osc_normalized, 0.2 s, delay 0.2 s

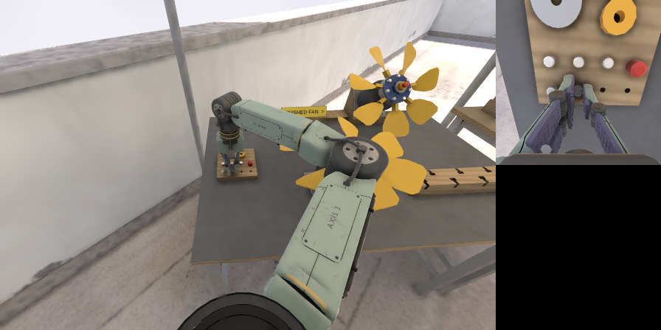R 771 14 42, 0 0 -100, 2 -100 0, 10. Base. Camera 238 -6 559, 72 -5 -69, -7 -100 0

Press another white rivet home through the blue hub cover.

[-0.003, -0.049, 0.233, 0.001, 0.000, -0.055, 1.00, 0.000, 0.000, 0.000]
